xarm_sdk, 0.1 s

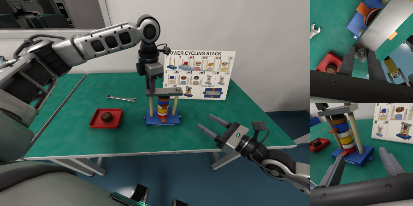R 411 -107 130, 57 81 -17, 82 -57 0, 68. L 450 149 218, 0 0 -100, -70 -71 0, 25. Base. Head 17 46. Camera 117 24 491, 66 21 -72, 30 -95 0
right.set_servo_cartesian([410.8, -107.5, 129.9, 179.9, -80.3, 55.1])
right.set_gripper_position(528)
left.set_servo_cartesian([449.7, 149.1, 218.0, 180.0, -0.1, -44.7])
left.set_gripper_position(194)
base.move(0.0, 0.0, 0.0)
head.move(17.5, 45.9)

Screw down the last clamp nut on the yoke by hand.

right.set_servo_cartesian([410.7, -107.7, 130.0, 179.8, -80.3, 55.1])
left.set_servo_cartesian([448.7, 148.8, 218.0, 180.0, -0.1, -38.0])
left.set_gripper_position(241)
head.move(17.3, 45.7)
